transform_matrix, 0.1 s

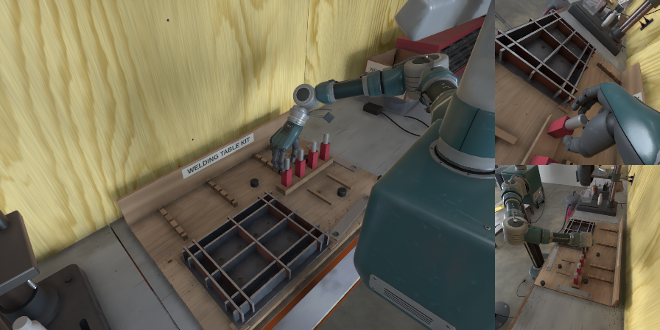R 517 -248 130, 0 0 -100, 5 100 0, 41, tips 15 18 125, 24 75 126, 7 73 126, -10 40 66, -22 40 59. Base. Camera 25 371 749, 58 -53 -62, -70 -71 -6
matrix: -0.999 0.046 -0.001 0.517 0.046 0.999 -0.001 -0.248 0.001 -0.001 -1.000 0.130; gripper: 0.041; thumb: 0.015 0.018 0.125; index: 0.024 0.075 0.126; middle: 0.007 0.073 0.126; ring: -0.010 0.040 0.066; little: -0.022 0.040 0.059
base: 0.000 0.000 0.000

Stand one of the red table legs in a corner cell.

matrix: -0.999 0.047 0.002 0.517 0.047 0.999 -0.001 -0.248 -0.002 -0.001 -1.000 0.107; gripper: 0.032; thumb: 0.015 0.022 0.125; index: 0.024 0.069 0.126; middle: 0.007 0.067 0.126
